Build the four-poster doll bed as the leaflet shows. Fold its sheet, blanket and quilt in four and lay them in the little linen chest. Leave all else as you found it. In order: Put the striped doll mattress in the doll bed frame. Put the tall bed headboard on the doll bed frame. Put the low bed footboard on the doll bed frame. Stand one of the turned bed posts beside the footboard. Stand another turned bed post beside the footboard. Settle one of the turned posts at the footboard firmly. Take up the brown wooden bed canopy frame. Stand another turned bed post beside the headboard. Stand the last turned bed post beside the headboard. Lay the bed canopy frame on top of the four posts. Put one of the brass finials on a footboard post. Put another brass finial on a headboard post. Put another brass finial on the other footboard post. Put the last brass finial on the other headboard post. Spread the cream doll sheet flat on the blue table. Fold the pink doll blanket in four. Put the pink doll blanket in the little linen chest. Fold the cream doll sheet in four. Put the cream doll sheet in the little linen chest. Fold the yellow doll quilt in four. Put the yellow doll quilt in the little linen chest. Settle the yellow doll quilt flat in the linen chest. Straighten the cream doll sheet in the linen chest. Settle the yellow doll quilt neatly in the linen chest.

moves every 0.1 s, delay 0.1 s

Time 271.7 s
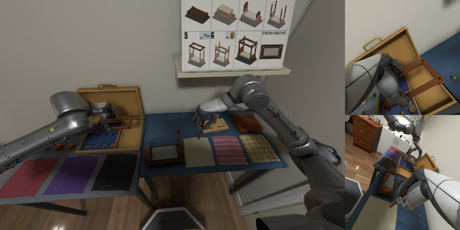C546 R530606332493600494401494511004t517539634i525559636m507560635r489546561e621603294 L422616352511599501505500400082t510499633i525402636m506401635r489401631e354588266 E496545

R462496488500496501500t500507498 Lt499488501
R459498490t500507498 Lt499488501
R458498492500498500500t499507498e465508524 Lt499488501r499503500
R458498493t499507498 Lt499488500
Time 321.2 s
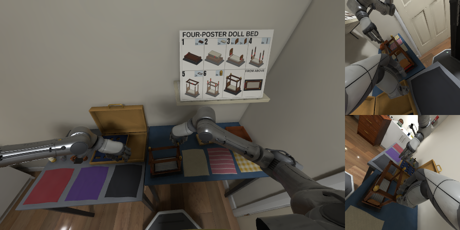C546 R508644336501600508400501503004t517540635i527561637m507559635r489546560e605620293 L431658319501600500400501491028t515471634i525427636m506427635r489426631e349567266 E496545

R500502500496500498500t501511497
Rt501511497
Rt501511497
Rt501511497
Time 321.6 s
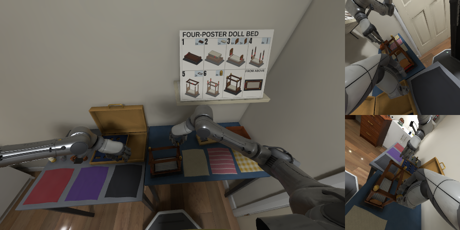C546 R508645336504600504400504503004t517540635i527561637m507559635r489546560e604619295 L431658319501600500400501491028t515471634i525427636m506427635r489426631e349567265 E496545

Rt501511497
Rt501511497
R501500499t501511497
R501501499t501511497
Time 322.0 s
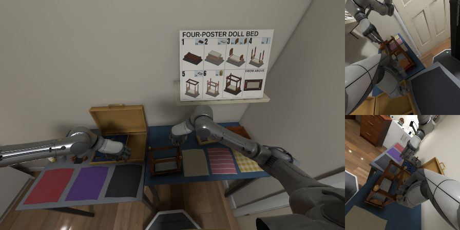C546 R508645336504600504400504503004t517540635i527561637m507559635r489546560e604619295 L431658319501600500400501491028t515471634i525427636m506427635r489426631e349567266 E496545

R501501499t501511497
R501501499t501511496
R500501499t501511496
R500501499t501511496
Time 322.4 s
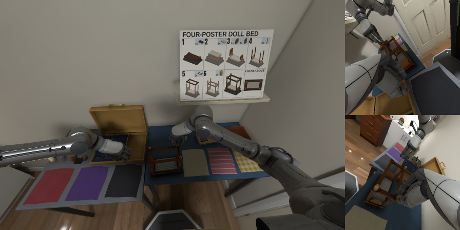C546 R508646336504600504400504503004t517540635i527561637m507559635r489546560e604620294 L431658319501600500400501491028t515471634i525427636m506427635r489426631e349567266 E496545

R501501499t501511497
R501501499t501511497
R501501499t501511497
R501501499t501511497
